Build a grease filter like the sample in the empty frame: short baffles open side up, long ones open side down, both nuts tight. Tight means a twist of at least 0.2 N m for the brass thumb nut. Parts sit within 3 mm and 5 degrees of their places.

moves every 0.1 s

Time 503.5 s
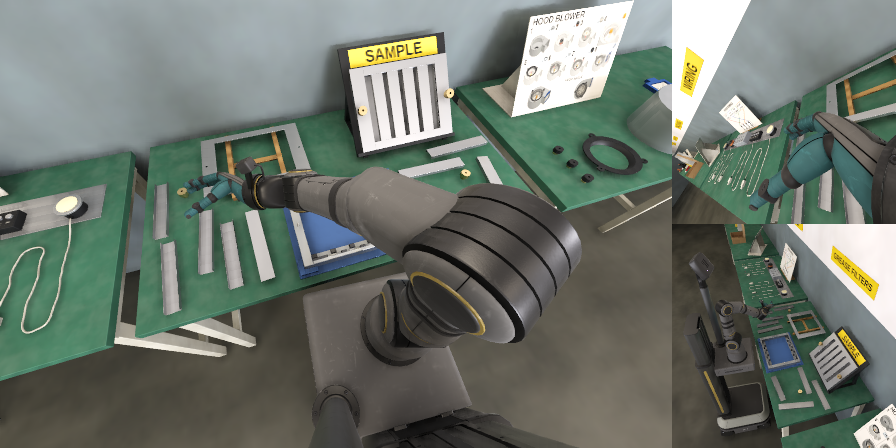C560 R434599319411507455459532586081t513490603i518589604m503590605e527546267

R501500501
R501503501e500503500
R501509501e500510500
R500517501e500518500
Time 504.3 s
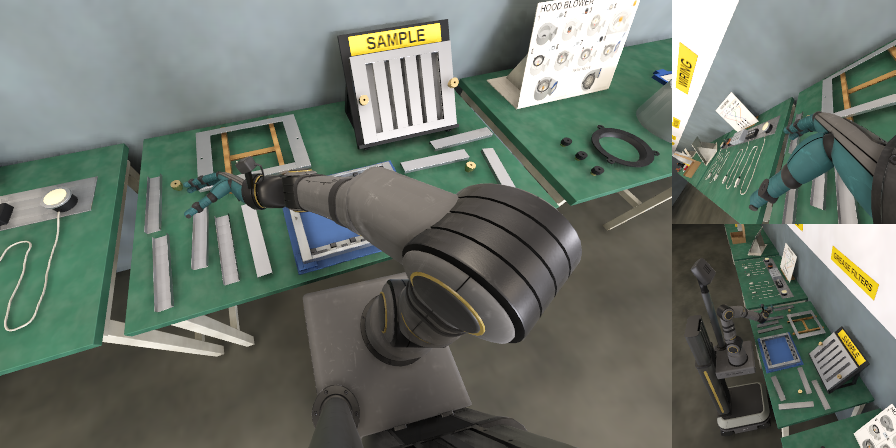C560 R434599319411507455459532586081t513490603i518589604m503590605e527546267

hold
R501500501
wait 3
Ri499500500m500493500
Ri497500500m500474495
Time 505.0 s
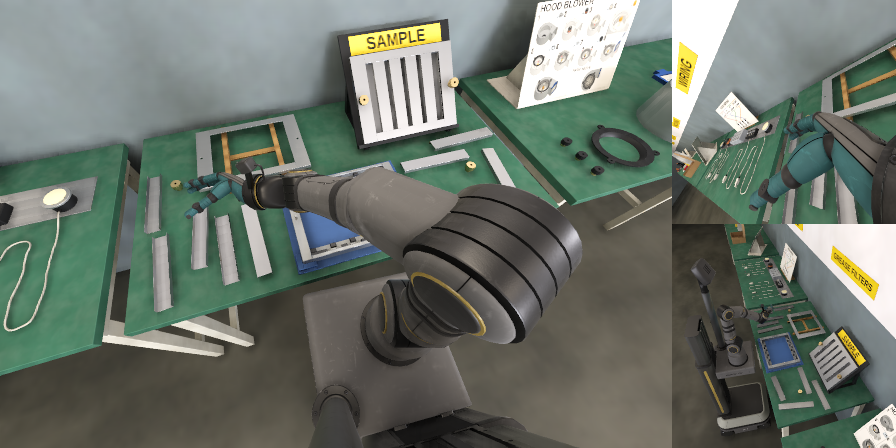C560 R434599319411507455459532586081t513490603i518589604m503588605e528546267

Ri496500500m501455478
Ri496500500m502456461
Rm501473463
Rm500490478
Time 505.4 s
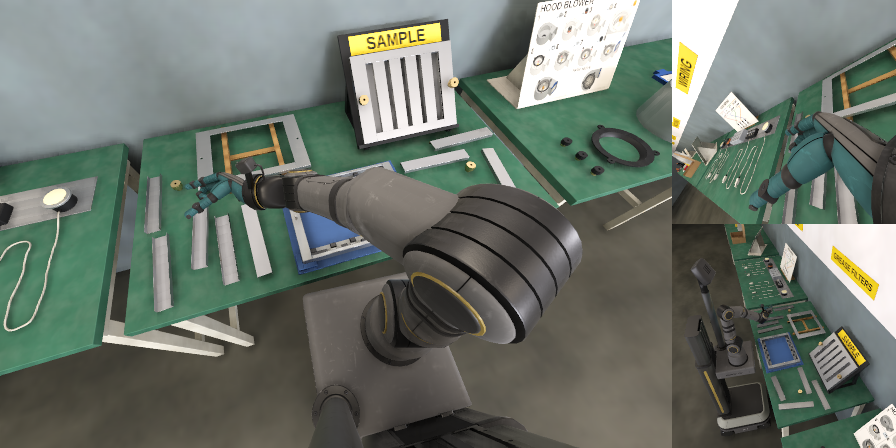C560 R434599319411507455459532586063t513490603i514588604m504541578e528546267

Rm501498494
Rm500499497
B500501500
Rm500500498 B498506501
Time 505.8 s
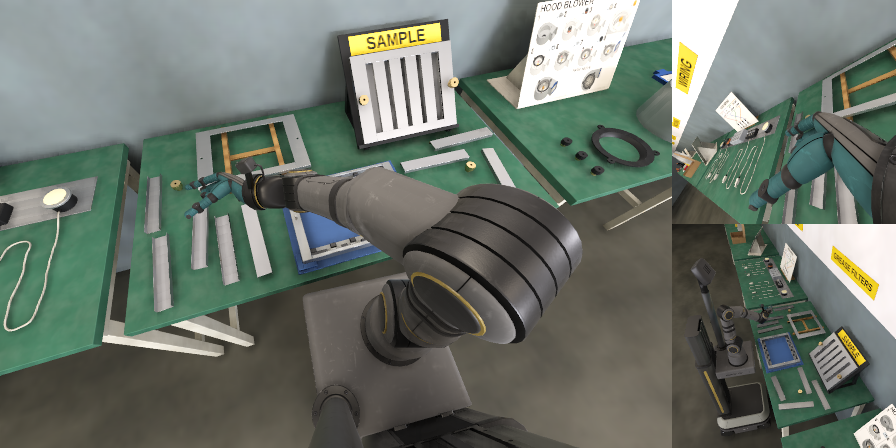C560 R434599319411507455459532586060t513489603i513588604m505536563e527546267

R500500501 B496515502
B493526504
B490536505
B487545506
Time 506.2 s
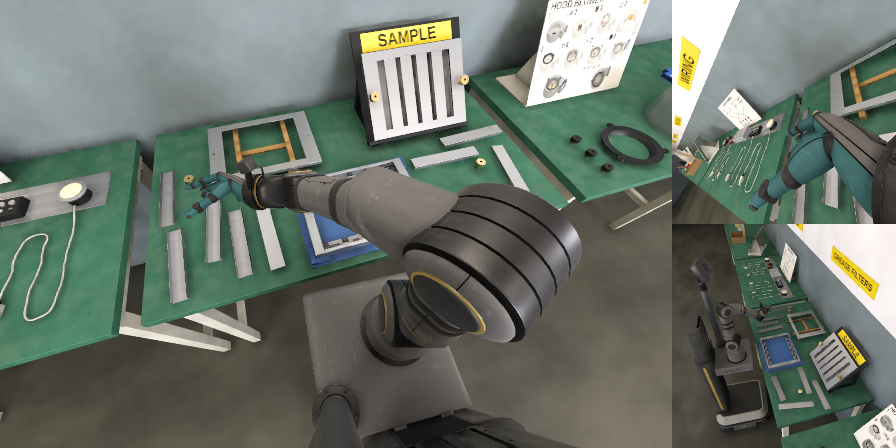C560 R433599319411507455459532586060t513489603i513588604m505536562e525546266

B485552507
B484558508
B483562508
B482565509
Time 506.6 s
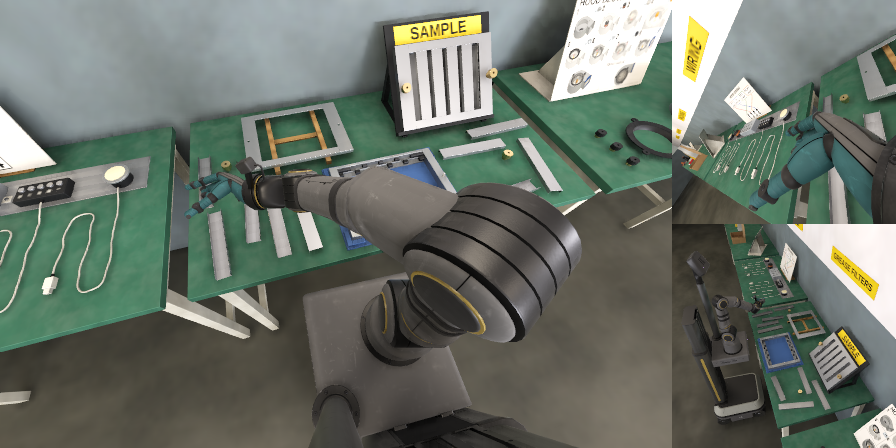C560 R434599319411507455459532586060t513489603i513588604m505536562e527546267

B481565509
B482564509
B483561508
B484557508
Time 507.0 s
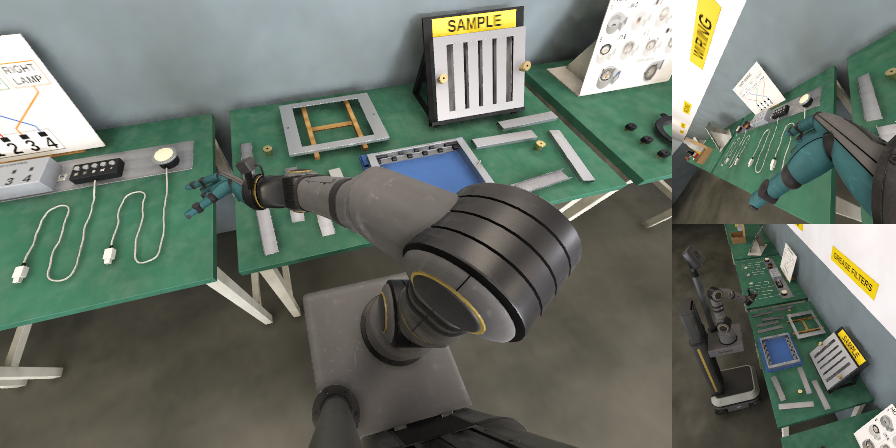C560 R434599319411508455459532586060t513489603i513588604m505536562e528546268

B486550507
B488543506
B491534504
B493524503
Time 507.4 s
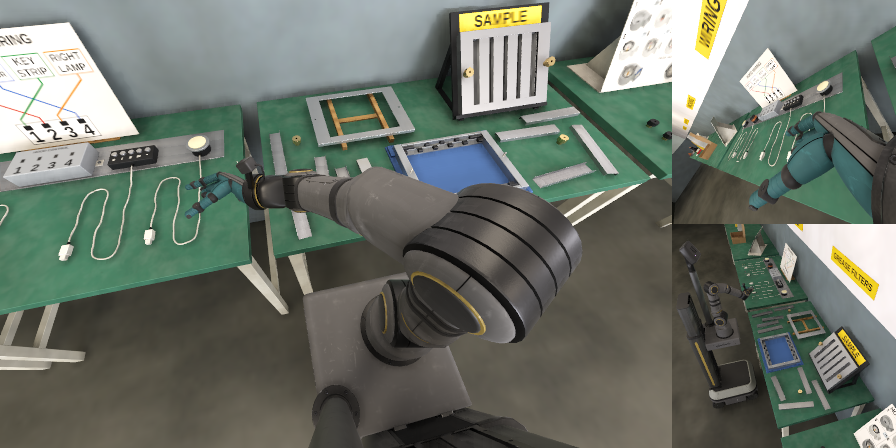C560 R434599320411508455459532586060t513489603i513588604m505536562e528546268

B496513502
hold
hold
hold
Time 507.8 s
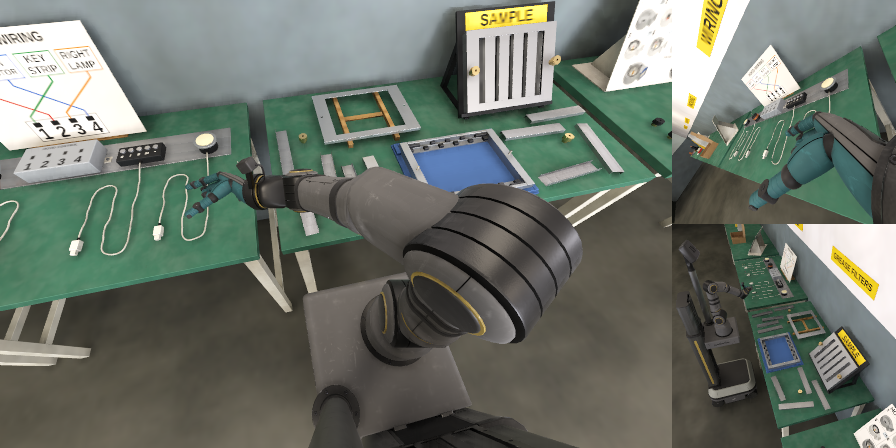C560 R434599320411507455459532586060t513489603i513588604m505536562e528546267

hold
hold
R500499504500501500500
R498498511500503499500
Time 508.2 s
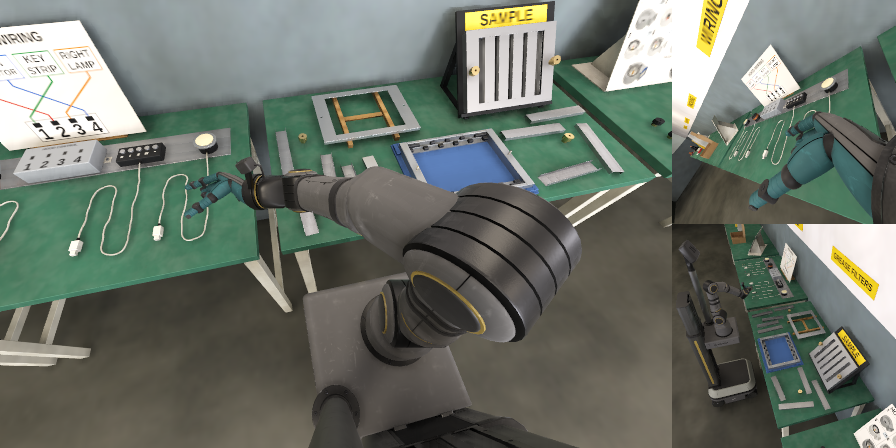C560 R434599319411507455459532586060t513489603i513588604m505536562e528546268

R495497523499507498500
R493496537499511496500
R492496551498516494500
R493499564497521491500
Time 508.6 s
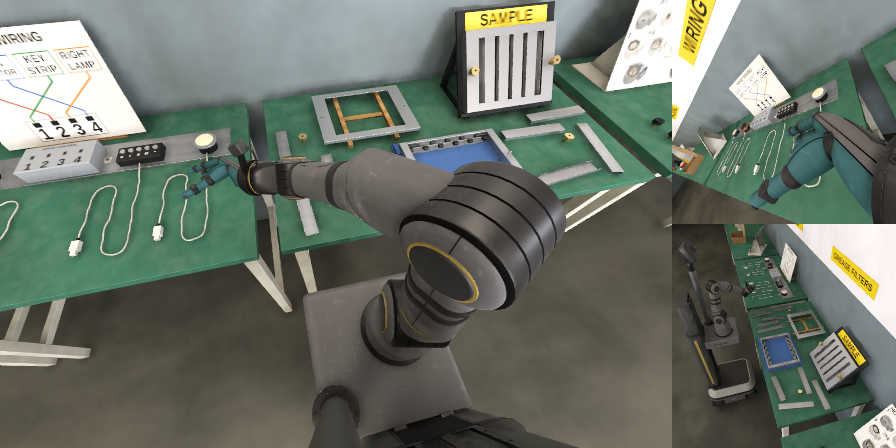C560 R431598332407511466472535589060t513489603i513588604m505536562e528546274

R496503576496525489500e496505536
R502510585496529486500e490508540
R510519590495533483500
R520527591494536480500
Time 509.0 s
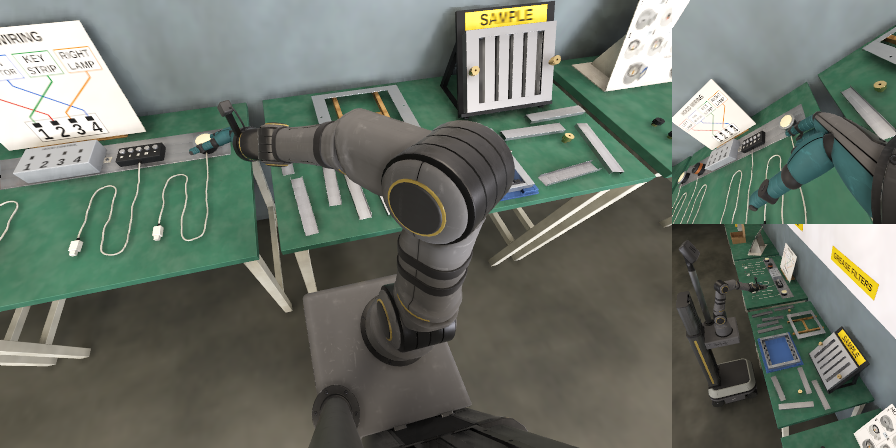C560 R430601358403523493503541591060t513489603i513588604m505536562e525548289

R529532587494538478500
R536533578495539476500e469523534
R539533566497538475500e464526528
R540529552499536475500e463528524
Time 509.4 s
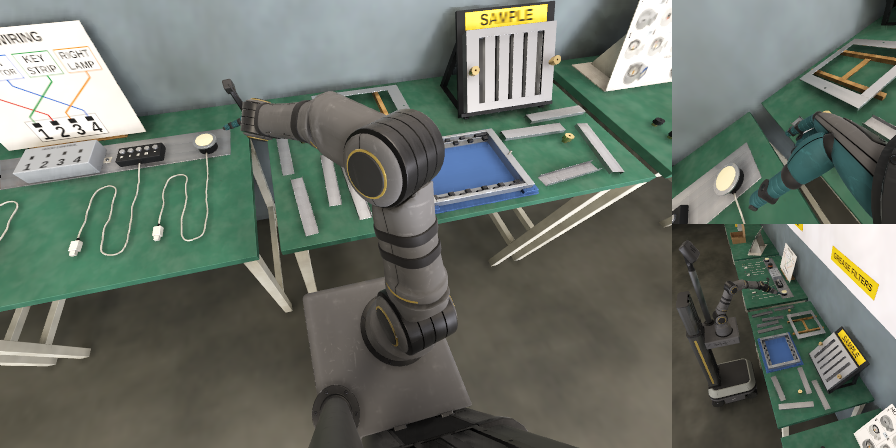C560 R443615392423553537560537571060t513489603i513587604m505536562e515556302

R539523539501534475500e465529520
R536516526502531477500e467528515
R530509516503527479500e470527511
R523504508504522483500e474524507
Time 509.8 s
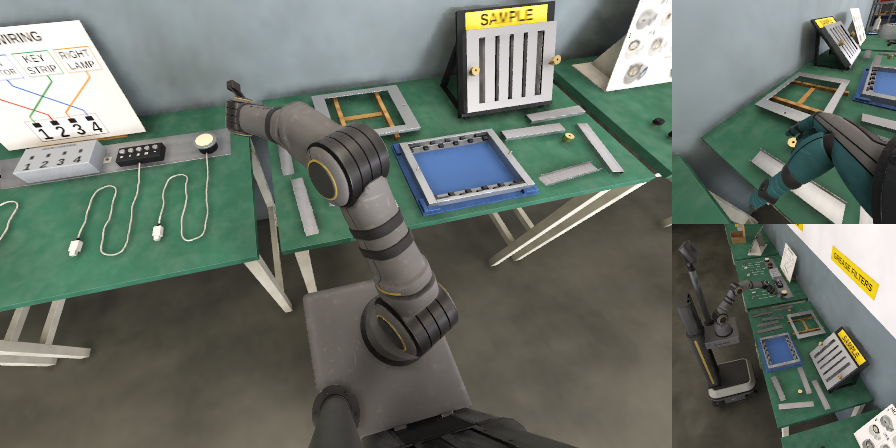C560 R456623404456569558588517545060t513489603i513587604m505536562e504566309

R516500503504517487500
R511499500504512491500
R506499500502507495500
R503499500
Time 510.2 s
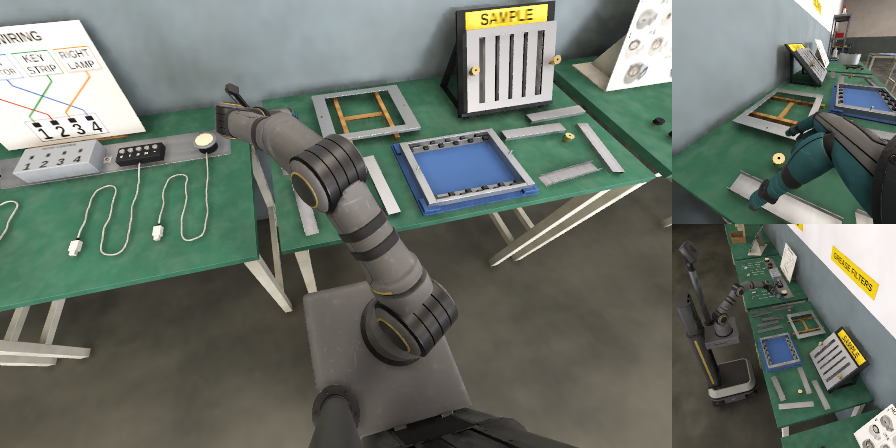C560 R462623405481571568597501526060t513489603i513587604m505536562e498572310

hold
hold
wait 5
R502509500t500505501i500495501
R502520500t500510501i500489501
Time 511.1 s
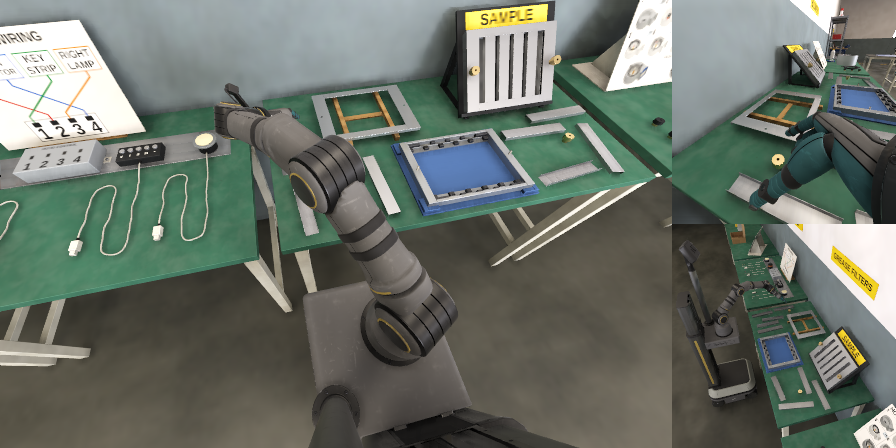C560 R462623405482571568597500525060t513490603i513587604m505536562e498572310

R502529501t500512501i500488501
R501530501t500513500i500492499
R501527500t500512500i500492499
R501520500t500506500i500497500
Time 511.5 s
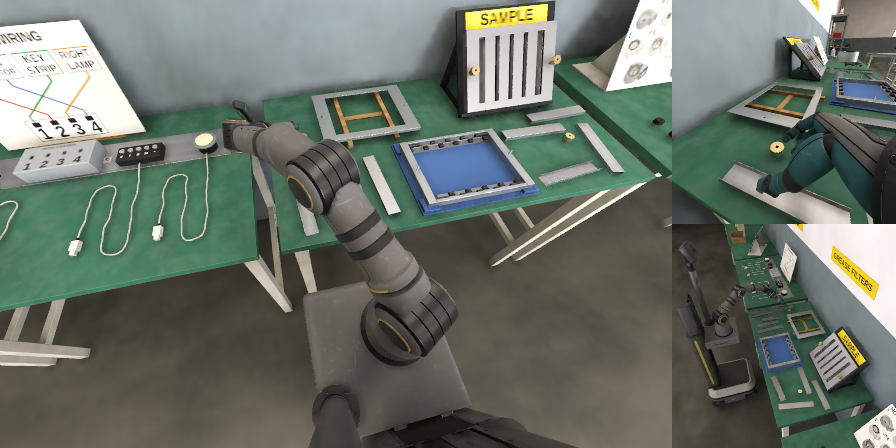C560 R463634406482571568597500525037t513505604i513573605m505536562e496575312

R501512500t501518499i501482499m500500498
Rt500501500i500499500m500501500
R501501500500500500500t501515498i501485498m500500499
Rt499495500i499506500m500500501
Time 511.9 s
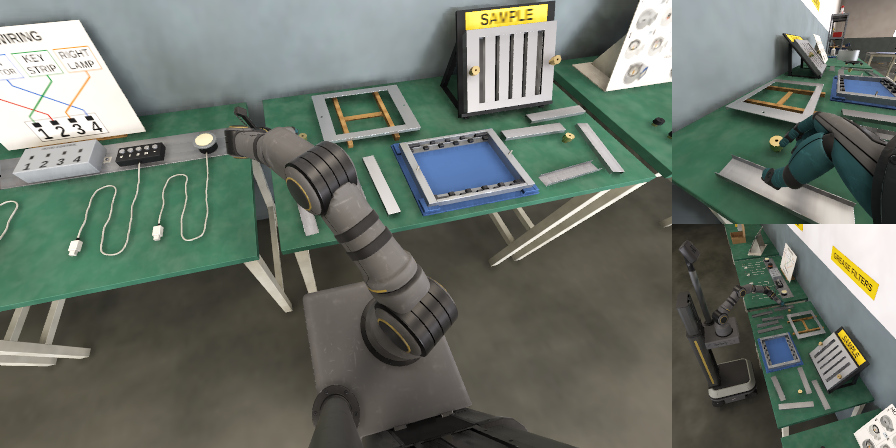C560 R463638406482571568597500525023t513515604i513564605m505537562e496577312

hold
R501499500
hold
R498502499
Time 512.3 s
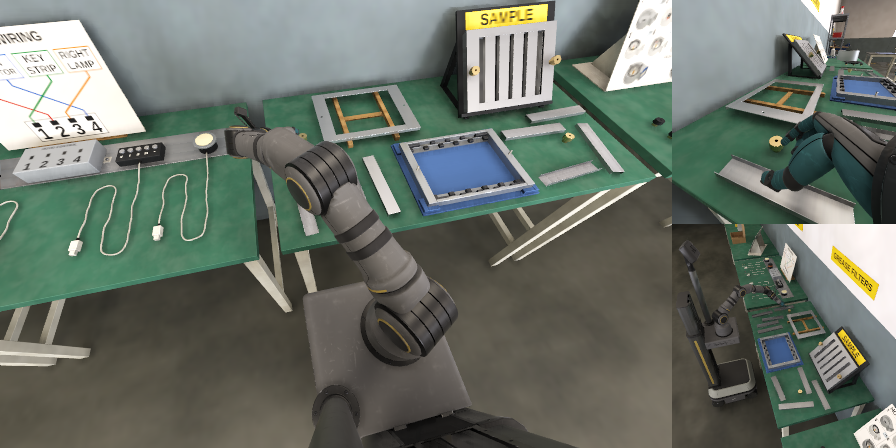C560 R463638405482571568597500525029t512511604i513568605m505537562e496577312

R493508496500501500500
R490516494
R493523495500502500500
R497525498
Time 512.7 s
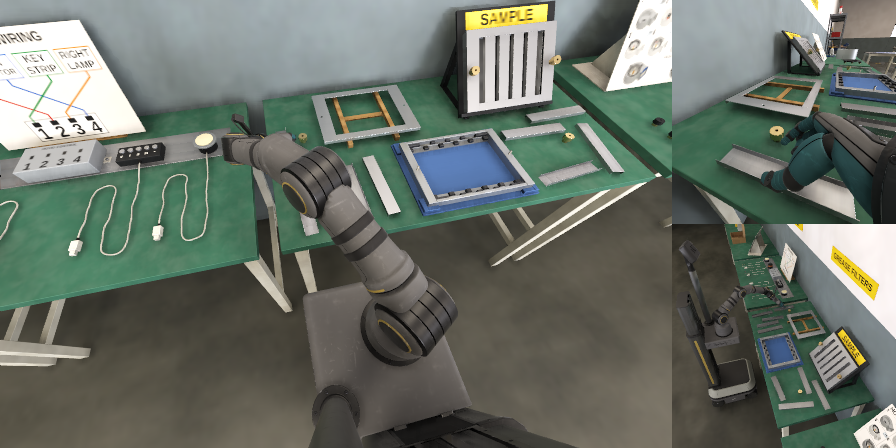C560 R460643404483571569597500524029t512511604i513568605m505537562e493580313

R500522500
R501515500
R501508500
hold
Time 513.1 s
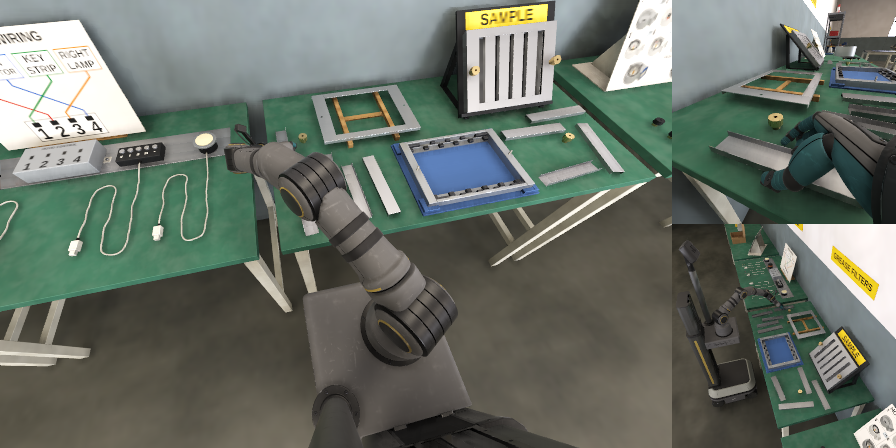C560 R460649404484571569597500523029t512511604i513568605m505537562e492584314

hold
hold
Rt500506500i500495500
hold
Ri500495500
